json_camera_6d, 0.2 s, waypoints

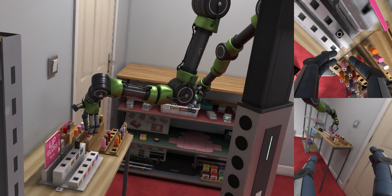R 210 11 1949, -77 11 -63, -52 -68 52, 126, tips 0 -75 146, 12 74 147, -12 74 147. L -246 136 1389, -13 93 33, -56 -35 75, 29, tips 0 23 145, 12 -23 147, -12 -23 147. Base. Camera 705, 10 -95 -31
{"right": {"position": [0.210, 0.011, 1.949], "rotation": [0.368, -0.729, -0.577, -0.523, -0.675, 0.519], "gripper": 0.126, "thumb": [0.000, -0.075, 0.146], "index": [0.012, 0.074, 0.147], "middle": [-0.012, 0.074, 0.147]}, "left": {"position": [-0.246, 0.136, 1.389], "rotation": [-0.819, 0.090, -0.566, -0.559, -0.346, 0.754], "gripper": 0.029, "thumb": [0.000, 0.023, 0.145], "index": [0.012, -0.023, 0.147], "middle": [-0.012, -0.023, 0.147]}, "base": [0.000, 0.000, 0.000]}

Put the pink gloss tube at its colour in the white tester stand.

{"right": {"position": [0.211, 0.011, 1.949], "rotation": [0.369, -0.729, -0.576, -0.523, -0.676, 0.520], "gripper": 0.126, "thumb": [0.000, -0.075, 0.146], "index": [0.012, 0.074, 0.147], "middle": [-0.012, 0.074, 0.147]}, "left": {"position": [-0.211, 0.134, 1.432], "rotation": [-0.820, 0.097, -0.564, -0.562, -0.316, 0.764], "gripper": 0.029, "thumb": [0.000, 0.023, 0.145], "index": [0.012, -0.023, 0.147], "middle": [-0.012, -0.023, 0.147]}, "base": [0.000, 0.000, 0.000]}
